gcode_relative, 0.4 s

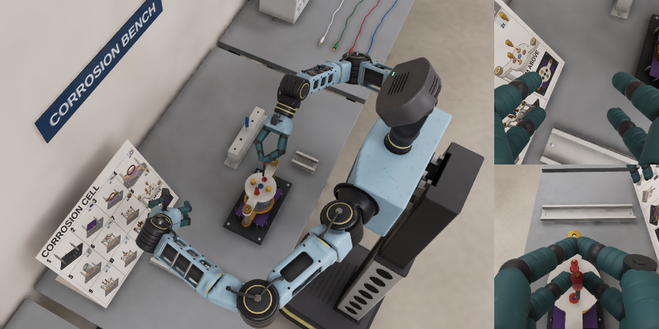R 362 105 1134, -8 82 -57, 100 9 -1, 0, tips 19 -4 130, 19 5 130, -19 12 131, -19 -10 131. L 512 363 1071, 29 -60 -74, -90 -43 0, 59, tips 19 38 131, 19 -38 131, -19 -38 131, -19 37 131. Base. Camera 49 750 2329, 25 -43 -87, -84 -54 3

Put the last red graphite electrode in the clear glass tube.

T1 G91 G1 X-4.4 Y1.0 Z-7.3
T2 G91 G1 X0.0 Y0.0 Z0.0 A0.0 B0.0 C0.0 S59.5
